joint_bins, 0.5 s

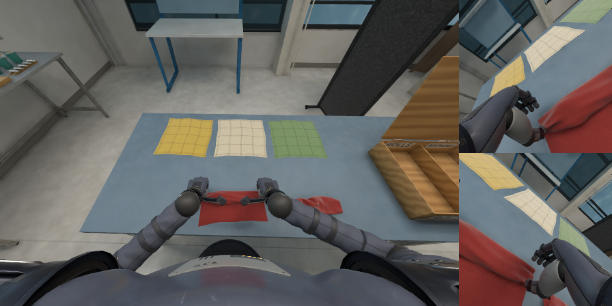R joints 7 40 -57 124 -8 -76 67, 374 -137 59, 3 0 -100, 100 -1 3, 38, tips 15 21 124, 21 74 125, 4 74 125, -12 74 122, -28 76 110. L joints -6 24 -41 122 -13 -75 48, 378 109 59, 3 0 -100, -100 1 -3, 38, tips 15 -20 124, 21 -74 125, 4 -74 126, -13 -74 122, -28 -76 110. Torso joints 834. Base. Head 0 54. Camera 124 0 716, 58 0 -81, 0 -100 0

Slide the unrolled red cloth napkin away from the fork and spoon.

130 128 129 127 132 129 127 101 128 128 128 128 128 128 128 128 128 128 128 128 128 128 128 130 128 129 127 131 127 127 102 128 128 128 128 128 128 128 128 128 128 128 128 128 128 128 128 128 128 128 128 128
